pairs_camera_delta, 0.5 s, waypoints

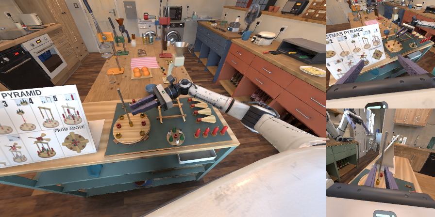R -132 4 487, -91 41 -10, -38 -68 63, 28. L -406 148 184, 25 -18 95, 97 7 -24, 128. Base. Head -21 47. Camera 497, 0 -69 -73

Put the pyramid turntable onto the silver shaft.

R: position x=+106 y=+11 z=-10 rotation rx=+4.6 ry=+17.4 rz=-3.2 grip=+40 | L: position x=+0 y=+0 z=+0 | base forward=+0 left=+0 turn_left=+0.0
